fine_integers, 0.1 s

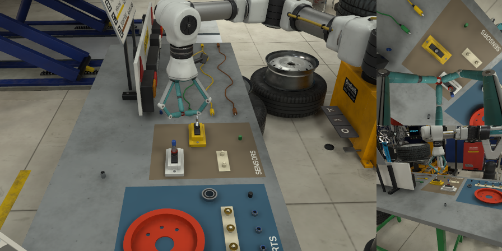R 507 -358 97, 1 0 -100, -17 98 0, 12, tips 0 -12 167, 11 6 167, -11 6 167. Base. Camera 526 481 652, -3 -83 -56, -100 5 -1
50711,-35808,9717,-2751,31235,-12,1182,0,-1199,16658,1100,556,16740,-1120,583,16732,0,0,0

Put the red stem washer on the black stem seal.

46865,-40063,8875,-2752,31310,-23,0,0,-918,16530,601,350,16458,-623,379,16452,-5,-5,1
